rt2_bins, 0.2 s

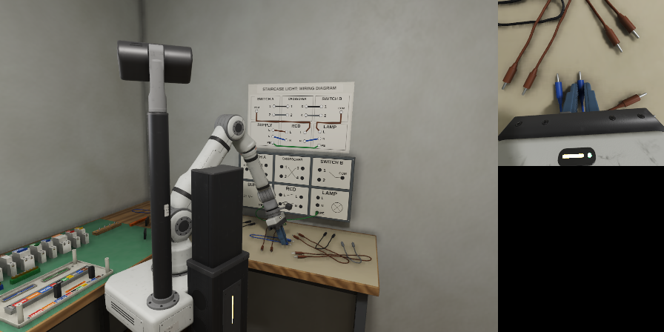R -96 -475 15, -41 -8 -91, -18 98 0, 11. Base. Camera -730 605 556, 61 -78 -16, -79 -62 2

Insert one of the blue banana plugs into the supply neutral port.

0 128 128 134 128 128 129 254 128 128 128
